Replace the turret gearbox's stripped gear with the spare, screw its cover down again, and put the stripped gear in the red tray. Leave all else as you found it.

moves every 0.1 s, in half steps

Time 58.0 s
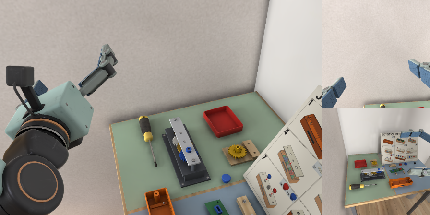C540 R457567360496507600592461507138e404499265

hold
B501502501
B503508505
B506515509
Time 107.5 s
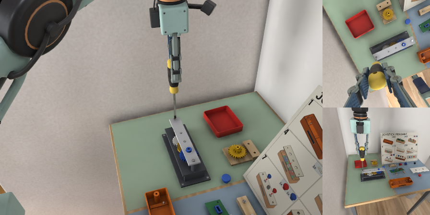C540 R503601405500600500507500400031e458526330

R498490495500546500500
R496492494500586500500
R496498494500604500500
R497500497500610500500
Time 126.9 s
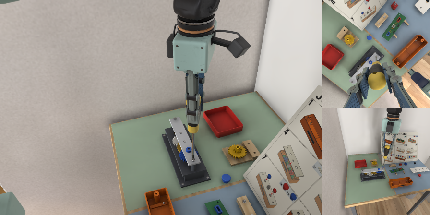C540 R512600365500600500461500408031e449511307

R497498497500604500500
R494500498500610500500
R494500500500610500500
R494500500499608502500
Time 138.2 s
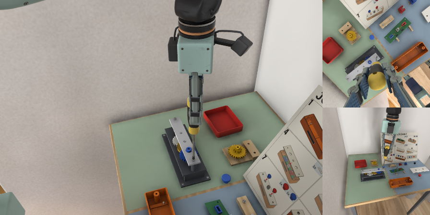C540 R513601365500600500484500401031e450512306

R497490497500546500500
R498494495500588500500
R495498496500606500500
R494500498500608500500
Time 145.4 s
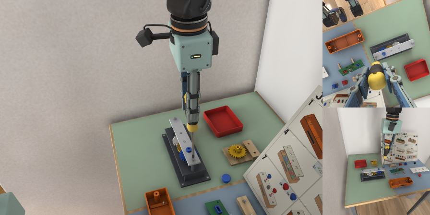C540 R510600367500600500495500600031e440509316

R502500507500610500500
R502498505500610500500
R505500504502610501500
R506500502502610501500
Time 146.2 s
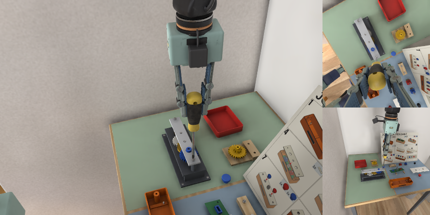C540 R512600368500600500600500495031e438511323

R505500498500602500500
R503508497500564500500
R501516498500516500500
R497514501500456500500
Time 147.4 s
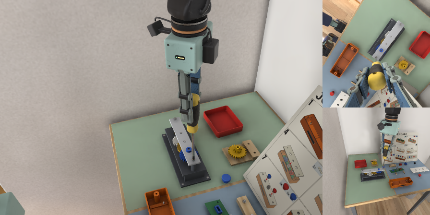C540 R510601367500600500532500595031e440510319

R498508493500386500500
R500508494500388500500
R500508494500388500500
R502508494500386500500
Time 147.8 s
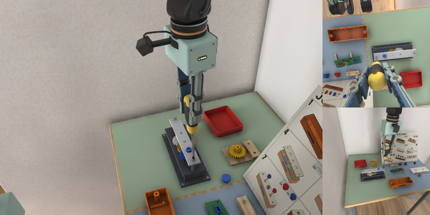C540 R510601366500600500461500592031e441509315

R502508494500388500500
R504508495500388500500
R506508496500388500500
R507508498500390500500
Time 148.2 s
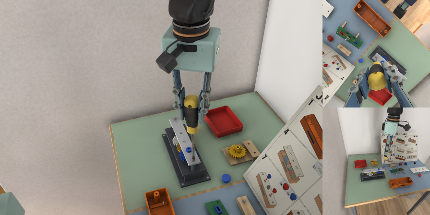C540 R510601364500600500403500523031e443509312

R507508498498388499500
R508508501501388498500
R508508501500388500500
R508508503500388500500
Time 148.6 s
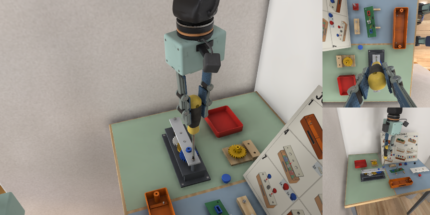C540 R512601365499600500418499443031e447511309

R505508504501390498500e522508480
R504508506501388498500
R504508506500394500500
R503508503500434500500
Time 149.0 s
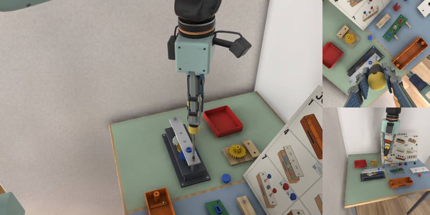C540 R513601366500600499480499402031e451513306

hold
hold
hold
R502500501
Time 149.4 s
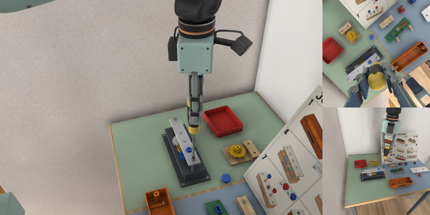C540 R513601365500600500483500401031e452513305

R502492501
R500484500
R496478501501502498500
R485474505500516500500
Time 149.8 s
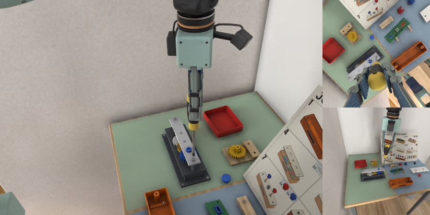C540 R512598366500600500481500402031e450512305

R473472510502534501500
R456478516500556500500
R440486519499576502500
R430494524499590502500
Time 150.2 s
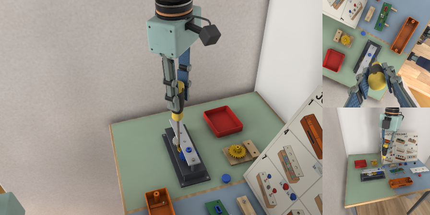C540 R502593370500600500438500422031e443508307

R426500525499594502500
R433512523500584500500
R445526519500572500500
R464546513499550502500
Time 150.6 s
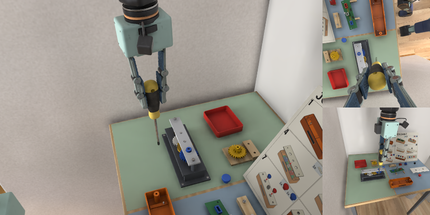C540 R488598375501600500405501470031e434505309

R480564508501528503500
R492576504502512501500
R497578501
R497568508
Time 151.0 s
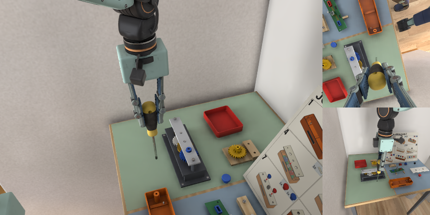C540 R487614375500600500402500478031e437507311

R495554520
R489538538
R487528555
R483522566
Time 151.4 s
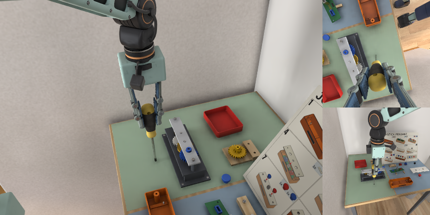C540 R484621385500600499402500478031e442510318

R482532570
R482546570
R485554562499500502500
R488564553
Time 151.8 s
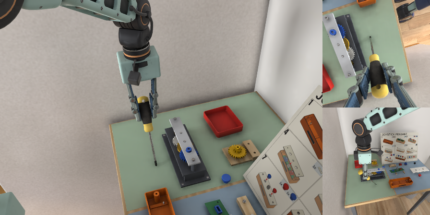C540 R481630400500600499403499478031e447518328

R487558557
R487560550
R489562543
R493562533
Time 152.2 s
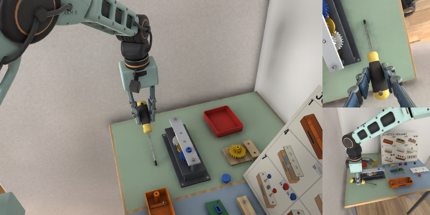C540 R479642409500600499403499478031e451527339

R495560528
R495552521
R497542514
R499532508
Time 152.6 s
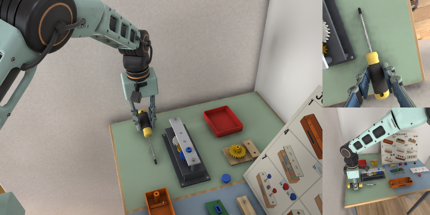C540 R478654414500600499403500477031e454534346

R498524506502500501504
R499516504
R499510502
hold
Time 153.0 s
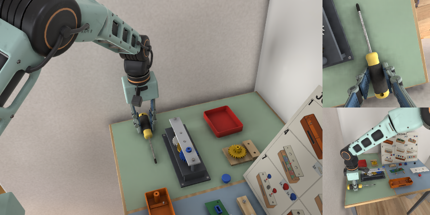C540 R478657415500600499403500478031e454536347

hold
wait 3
R499504502
R499506502
R500508500
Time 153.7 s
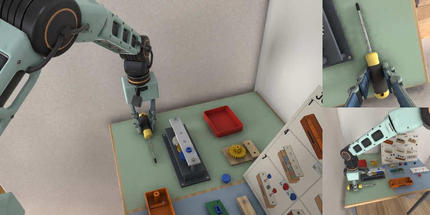C540 R478658415500600500403500478031e454537347

R500510500
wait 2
R499506502
R500502500500500500525
hold
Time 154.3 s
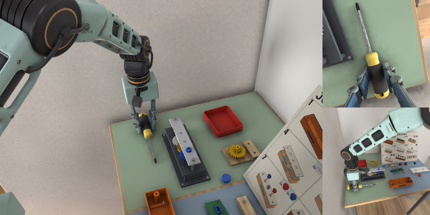C540 R478658415500600500403500477035e455536347

hold
hold
R500500500
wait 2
R500492500
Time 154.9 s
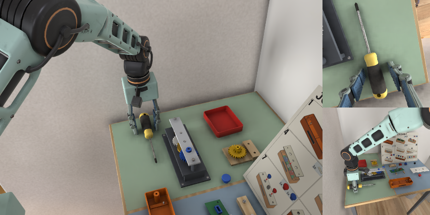C540 R477658415500600500403500478056e454536347

R500482500
R500468500500502500500
R503454499502506501494
R506448496504520501500
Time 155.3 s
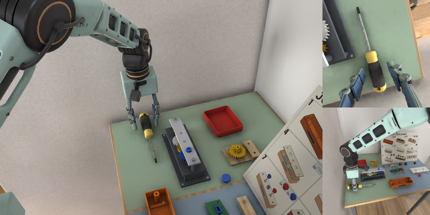C540 R478651415500600501402500480055e453533345

R510446491506536502500
R513454486508556507500
R517460481511570510500
R522464480512580513500
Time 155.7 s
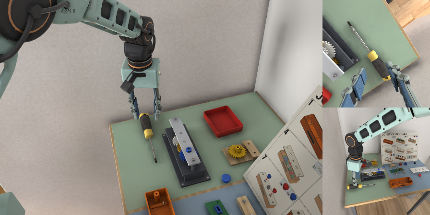C540 R480641412497600508402496519050e450525338

R522466478512584515500
R523472476511586517500
R526478473512584521500
R529486472511584523500
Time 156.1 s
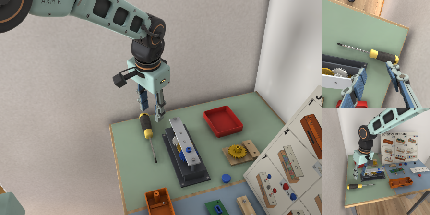C540 R485634407494598520435481574050e448519330

R532492469510582525500
R530498468509580529500
R532498469508580530500
R534498469508580532500
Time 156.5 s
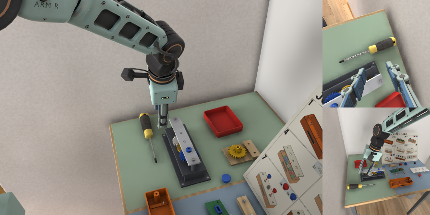C540 R491633400491595531488468594050e449517324

R533498467506580536500
R533496467506578538500
R533494467507578541500
R530490468506576542500
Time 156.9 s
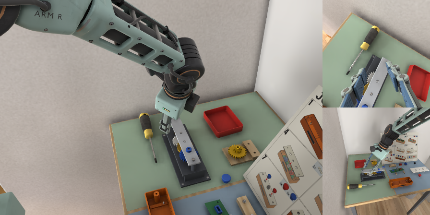C540 R499632392488589544560471575050e452516318

R530488470504572544500
R526486473503564541500
R522488478503554535500
R518492485504538525500
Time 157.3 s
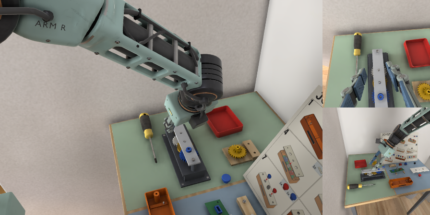C540 R505629386486584553593493535050e454516315

R510494491502524518500
R504498495499512508500
hold
R500500500
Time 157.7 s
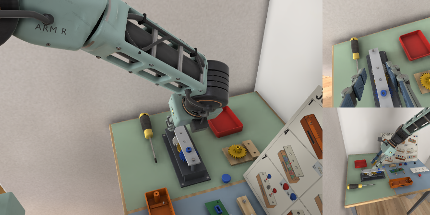C540 R506628385486582556597500524050e454517314

hold
R500502500
R500508500
R500518500
R499532502
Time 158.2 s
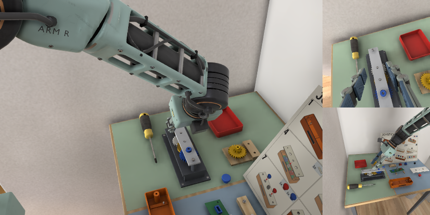C540 R506630385486582555597500524050e455517314

R499540502
R499538502
R500532500
R498520499
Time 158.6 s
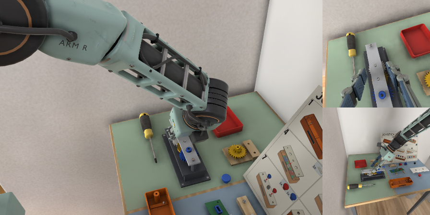C540 R506638385486582555597500524050e459521315

R498510499
R500504500
hold
hold
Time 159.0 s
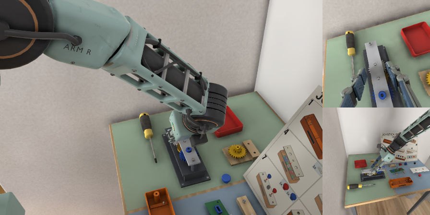C540 R506640385486582555597500524050e460521316

R500498500500500500465
hold
R500500500
hold
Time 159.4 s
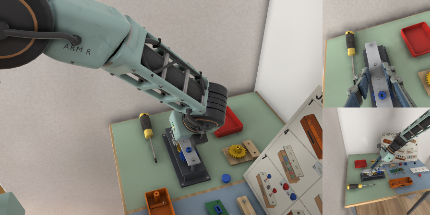C540 R506640385486582555597500524031e460521316

hold
hold
R500500500
R500496500
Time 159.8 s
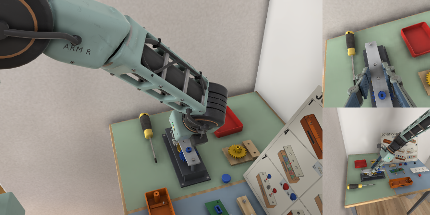C540 R506640385486582555597500524031e460521316

R500488500
R500474500
R500464500
R500464500
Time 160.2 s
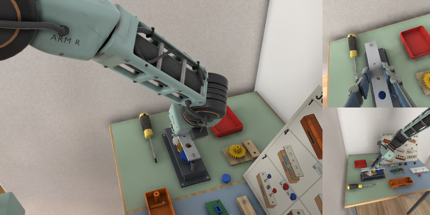C540 R506634385486582555597500524030e457519315

R500472500
R500486500
hold
hold
hold
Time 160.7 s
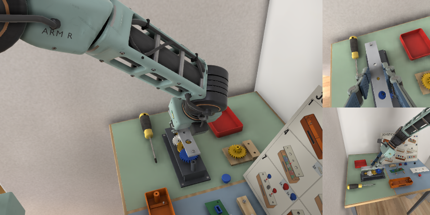C540 R506631385486582555597500524030e456518315

R488500498
R472500496
R447498494
R427500491500498500500
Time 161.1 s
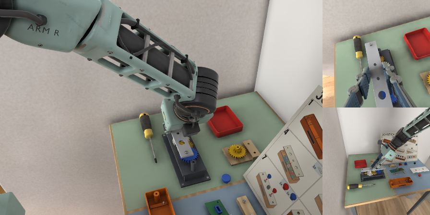C540 R502631385486582556597500524030e452515313

R411500488
R403504487
R409516487
R426530489
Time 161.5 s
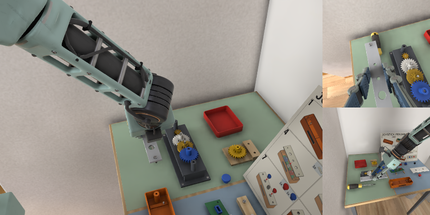C540 R480632382487582556597499524031e442509310

R449552493
R467568497
R482576498
R488576498
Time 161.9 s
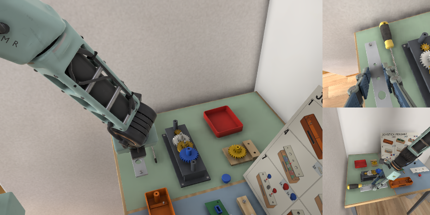C540 R472646382486582556597500525031e450513311

R494560498
R498544499
R500526500
R500514500
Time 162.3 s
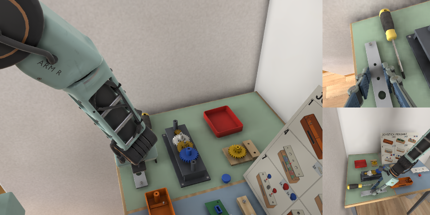C540 R471656381485582555597500525030e459519312

hold
hold
hold
R500500500500500500519
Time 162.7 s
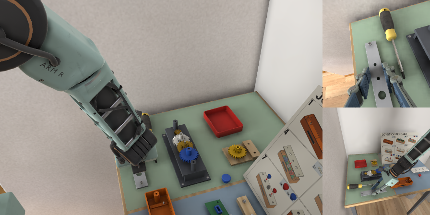C540 R471657382486582556597500525031e459520312

hold
hold
hold
hold
R500492500
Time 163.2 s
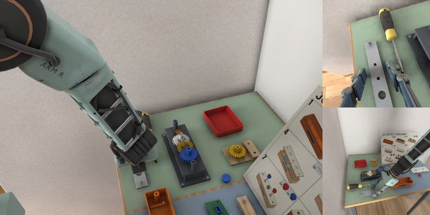C540 R471657382486582556597500525050e459520312

R500480500
R500464500
R500448500
R501436498
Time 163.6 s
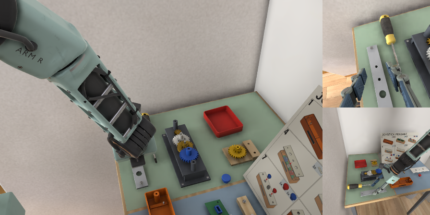C540 R471649382486582556597500525050e452515311

R505434498500500500482
R522440497
R542448496
R565462491
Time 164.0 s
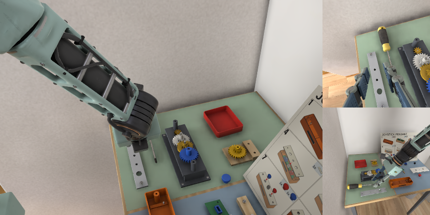C540 R476636381486582556597499524032e443509309

R585474487
R596484485
R596488485
R592488485
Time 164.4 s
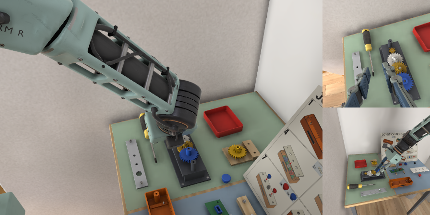C540 R496631377486582555597500525032e449512309

R579490487
R556492492
R533496497
R515498499
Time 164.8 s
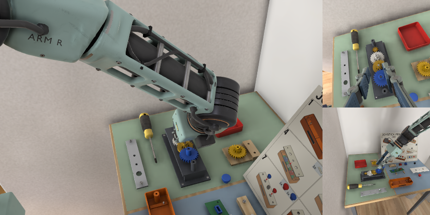C540 R508630375486582556597500525032e456516310

R504500499
hold
hold
R500508500
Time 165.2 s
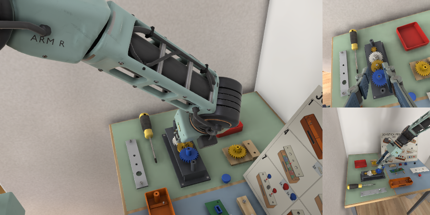C540 R509630375486582556597500525032e456516310

R500518500
R500532500
R500540500
R500538500
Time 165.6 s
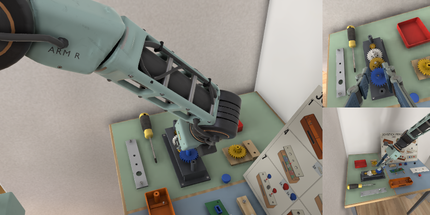C540 R509637375486582556597500525032e459519310

R500530500
R500518500
R500510500
R500504500
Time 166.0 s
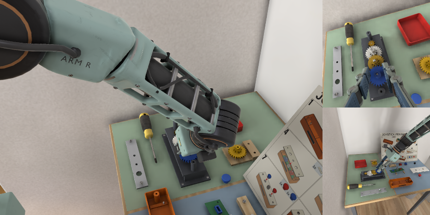C540 R509641375486582556597500525032e461521311

hold
hold
R500500500500502500468
hold
R500500500500500500500
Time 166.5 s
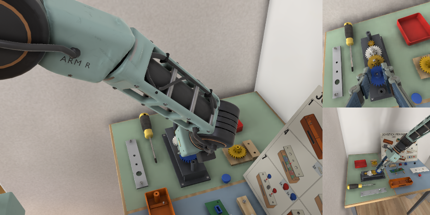C540 R509641375486582556597500524022e461521311

hold
hold
hold
hold
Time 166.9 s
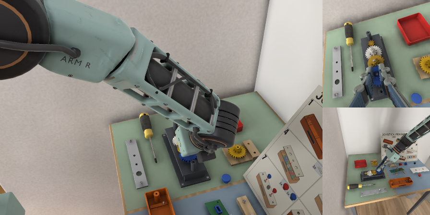C540 R509641375486582556597500524014e461521311

R500496500
R500488500
R500476500
R500466500
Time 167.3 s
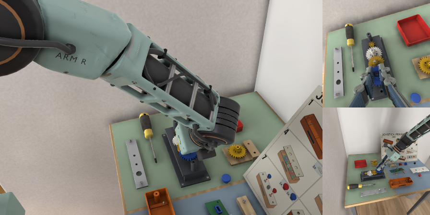C540 R509638375487582556597500524014e460520310

R500468500
R500476500
R500488500
hold
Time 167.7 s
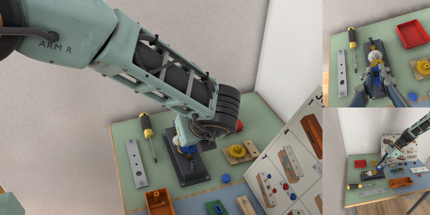C540 R509633375486582556597500524014e457518310

hold
hold
R491500495
R479500488
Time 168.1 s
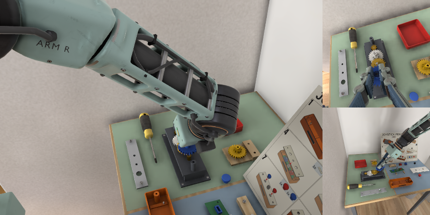C540 R508633374486582556597500524014e457517310

R462500480
R450504474
R444516472
R446528473499498502500
